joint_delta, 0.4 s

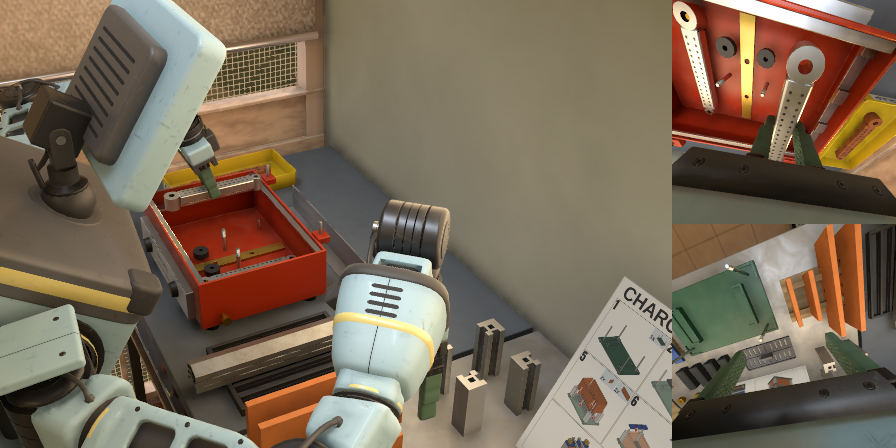R joints 129 56 -70 104 -78 115 -129, 477 -318 242, 0 0 -100, 0 100 0, 110. L joints 121 88 -76 131 87 -89 47, 411 404 145, 28 2 -96, -9 100 0, 26. Torso joints 346. Base. Camera 107 -1007 943, 32 79 -53, 93 -37 0

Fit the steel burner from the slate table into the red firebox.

L474505484505473532503474 B500500500
